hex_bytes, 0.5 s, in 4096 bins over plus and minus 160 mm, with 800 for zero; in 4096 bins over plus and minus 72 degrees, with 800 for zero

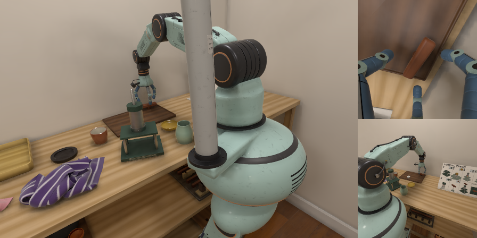R -216 432 1172, 0 100 1, -41 -1 91, 88, tips 0 -52 147, 45 26 146, -45 26 146. Base. Camera 1300, -3 44 90, 100 7 0

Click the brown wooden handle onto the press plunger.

8008029568008008005FC800800800800800800800800800800800800
